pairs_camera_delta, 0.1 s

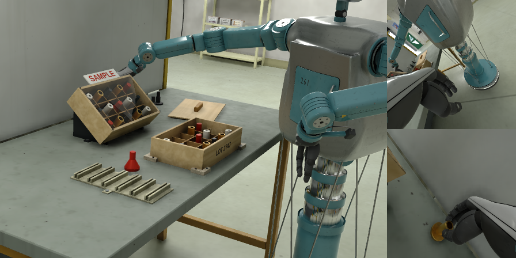R -306 -127 2206, -8 95 31, -97 -14 19, 17, tips 15 32 124, 24 64 125, 7 63 125. L 291 119 1410, -5 96 26, 1 26 -96, 24, tips 15 -27 124, 24 -66 125, 6 -66 125. Base. Camera 628, 8 -95 -30

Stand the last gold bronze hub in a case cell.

R: position x=+0 y=+0 z=+0 grip=-15 thumb thumb_x=+1 thumb_y=+11 thumb_z=-3 index index_x=-1 index_y=-5 index_z=-1 middle middle_x=+0 middle_y=-5 middle_z=-2 | L: position x=+0 y=+0 z=+0 grip=+1 thumb thumb_x=+0 thumb_y=-1 thumb_z=+0 index index_x=+0 index_y=+1 index_z=+0 middle middle_x=+0 middle_y=+0 middle_z=+0
